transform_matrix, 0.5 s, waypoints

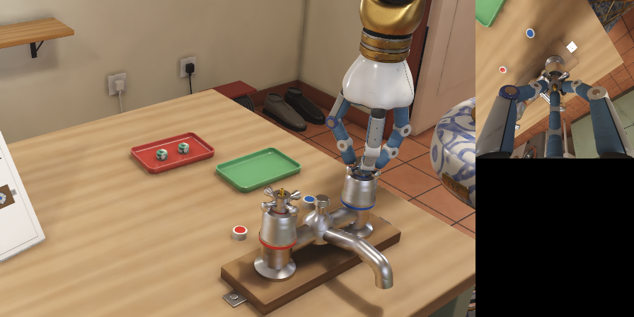R 462 74 140, 1 0 -100, -44 90 0, 18, tips 0 -21 146, 17 12 146, -7 4 146. Camera 970 633 556, -42 -76 -50, -88 47 4
matrix: -0.899 -0.438 0.007 0.462 -0.438 0.899 0.002 0.074 -0.007 -0.001 -1.000 0.140; gripper: 0.018; thumb: 0.000 -0.021 0.146; index: 0.017 0.012 0.146; middle: -0.007 0.004 0.146

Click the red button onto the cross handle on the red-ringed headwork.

matrix: -0.899 -0.439 0.006 0.515 -0.439 0.899 0.002 0.043 -0.006 -0.001 -1.000 0.170; gripper: 0.033; thumb: 0.000 -0.025 0.146; index: 0.021 0.013 0.146; middle: -0.021 0.012 0.146
